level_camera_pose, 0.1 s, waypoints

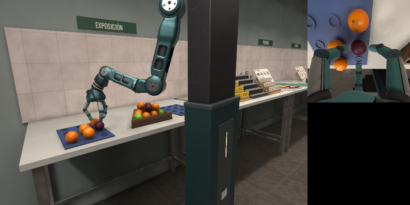R -308 239 883, 0 100 0, 100 0 8, 61, tips 0 -39 152, 33 19 152, -33 19 152. Base. Camera 323, -1 19 98, 100 4 0
R423560471500600500600500508061t500500500i500500500m500500500 B500500500

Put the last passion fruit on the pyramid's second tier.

R423562471500600500600500508060
